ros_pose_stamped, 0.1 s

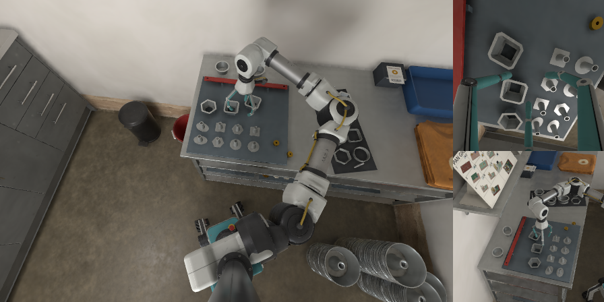R 589 -308 98, -1 1 -100, -72 70 1, 86, tips 0 -49 199, 42 25 199, -43 25 199. Base. Camera 117 -32 913, 33 -13 -93, -38 -92 0
pose: {position: {x: 0.5892, y: -0.3082, z: 0.0977}, orientation: {x: 0.389, y: -0.921, z: -0.005, w: 0.002}}
gripper: {position: 0.0858}
thumb: {thumb_x: 0.0000, thumb_y: -0.0493, thumb_z: 0.1993}
index: {index_x: 0.0422, index_y: 0.0246, index_z: 0.1992}
middle: {middle_x: -0.0430, middle_y: 0.0249, middle_z: 0.1993}
base: {forward: 0.0000, left: 0.0000, turn_left: 0.000}

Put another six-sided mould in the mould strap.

pose: {position: {x: 0.6351, y: -0.2441, z: 0.0982}, orientation: {x: 0.389, y: -0.921, z: -0.005, w: -0.002}}
thumb: {thumb_x: 0.0000, thumb_y: -0.0496, thumb_z: 0.1993}
index: {index_x: 0.0430, index_y: 0.0252, index_z: 0.1992}
middle: {middle_x: -0.0426, middle_y: 0.0252, middle_z: 0.1995}
